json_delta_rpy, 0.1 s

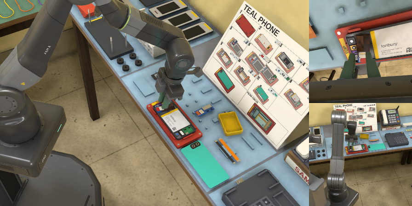R 510 195 47, -20 -2 -98, 57 -82 -10, 20. Base. Camera 696 -681 1087, -16 63 -76, 97 24 0

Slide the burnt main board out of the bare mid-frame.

{"arm": {"position": {"x": -0.2, "y": 0.5, "z": -3.8}, "rotation": {"roll": -0.1, "pitch": 0.1, "yaw": -0.5}}}
